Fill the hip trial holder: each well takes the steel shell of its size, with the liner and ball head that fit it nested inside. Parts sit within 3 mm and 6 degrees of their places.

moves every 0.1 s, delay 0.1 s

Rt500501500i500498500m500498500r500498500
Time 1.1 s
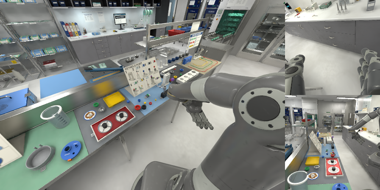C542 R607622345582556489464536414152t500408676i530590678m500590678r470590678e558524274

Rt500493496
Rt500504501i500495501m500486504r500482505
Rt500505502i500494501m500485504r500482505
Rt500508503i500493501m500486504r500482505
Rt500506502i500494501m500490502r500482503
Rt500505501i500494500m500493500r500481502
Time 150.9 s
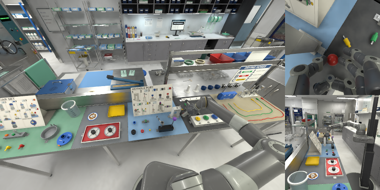C542 R612697397480594529581500559028t500474677i530537678m500525679r470475619e640610282

hold
R501488500
R503475500
R509464501500506500500e500483493
R517460502501513500500
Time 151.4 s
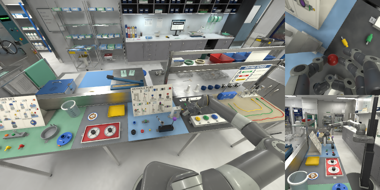C542 R613690397480594529582500558028t500474677i530537678m500525679r470475619e640607281

R529467503501516500500
R539476505501517501500
R546487507501517501500e500496496
R549495507501517500500e500501500
R549498506501518499500e500502501
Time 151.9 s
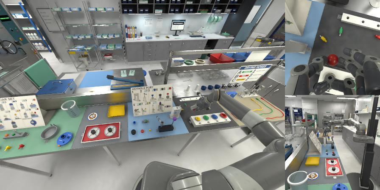C542 R630676399488593535594500533028t500474677i530537678m500525679r470475619e639599277

R548499506501518499500e500503503
R549500506501518500500e499503506
R549501506501518500500e499505509
R549500504501518499500e499505509
R548500501501518499500
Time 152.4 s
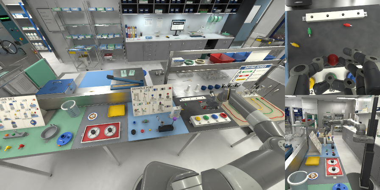C543 R660676403501593538600500496028t500474677i530537678m500526679r470475619e639602280

R549500495501518499500
R548500490501518499500
R545499483501518499500e502503493
R542500477501517499500
R538502475501516499500
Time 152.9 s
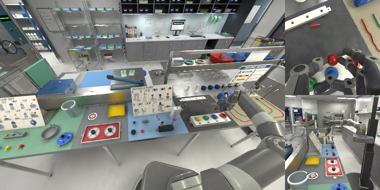C543 R686676397514592536593500462028t500474677i530537678m500526679r470475619e639603281

R534503477501515499500
R526506484501510499500
R520507489500506499500
R511506495
hold
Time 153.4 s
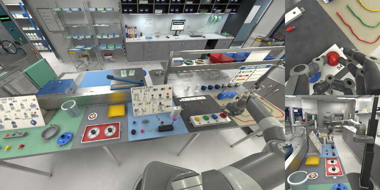C542 R702679388522591534583500444028t500474677i530537678m500526679r470475619e640604278

hold
hold
R500505499
R500511499e502510499
R499512500e502511500
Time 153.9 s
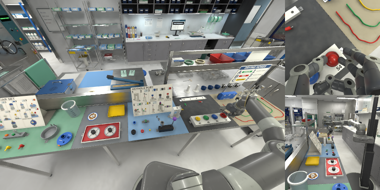C542 R702681388523591534583500445028t500474677i530537678m500526679r470475619e640605278

R500510500e501507500
R500508500e500503500
R499506500
hold
R500500500
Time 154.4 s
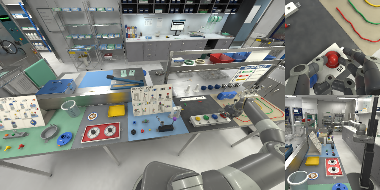C542 R702685388523591534583500445028t500474677i530537678m500526679r470475619e641608278

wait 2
Rt500489500i500507500m500508500
Rt500483499m500511500
hold
Rt500490499
Rt500501500m500499500
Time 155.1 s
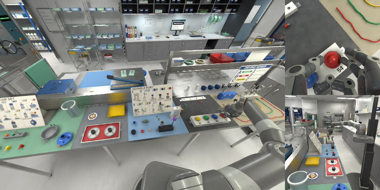C542 R702685388523591534583500445049t500462676i530543678m500534679r470475619e641608278

Rt500505500m500497499
Rt500506500
hold
hold
hold
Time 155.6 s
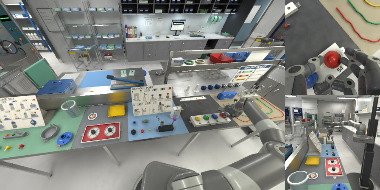C542 R702685388523591534583500445045t500464676i530544678m500533678r470475619e641608278

R500490500t500496500i500493500m500504500r500514530
R500478500t500488500i500502500m500513500r500567559
R499466500t500480500i500511500m500520500r500568553
R499459500t500474500i500521500m500525500r500564527
R500456500t500472500i500525500m500527500r500540505e496481500
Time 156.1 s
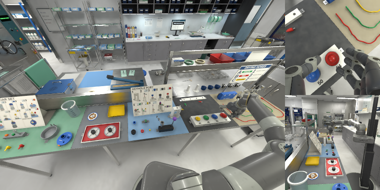C542 R702674388523591534583500445073t500451676i530549679m500548679r470532677e640603277

R500456500r500531500
R500459500t500488499i500510499m500510499
R499464500
R500471500
R500478500
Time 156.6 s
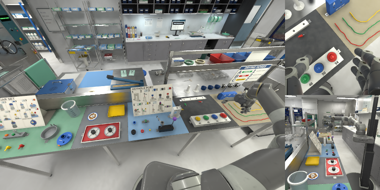C542 R702654388523591534583500444118t500428676i530570678m500570678r470570678e637592278

R500489500
hold
R500500500
R500500500
hold
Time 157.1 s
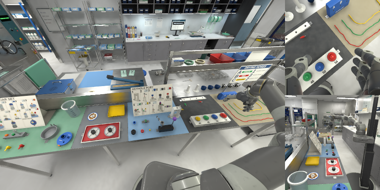C542 R702648388523591534583500445119t500428676i530570678m500570678r470570678e636589279

hold
hold
hold
hold
hold
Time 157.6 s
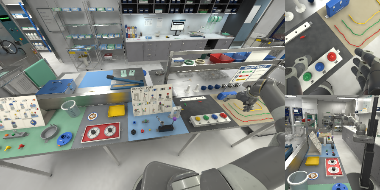C542 R702648388523591534583500445120t500428676i530570678m500570678r470570678e636589279

hold
hold
hold
hold
hold
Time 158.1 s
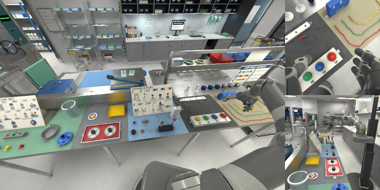C542 R702648388523591534583500445120t500428676i530570678m500570678r470570678e636589279

done
